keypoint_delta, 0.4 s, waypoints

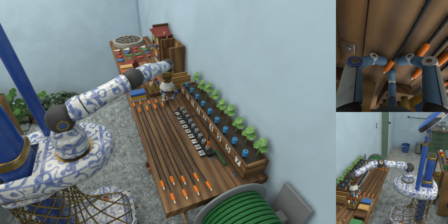R -32 747 1107, -4 100 5, -98 -3 -17, 25, tips 0 -21 133, 18 10 133, -17 10 133. Base. Camera 750, -2 61 79, 100 3 0

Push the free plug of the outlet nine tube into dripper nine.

R500497501503501501495500500i500499500m500500500 B500500500
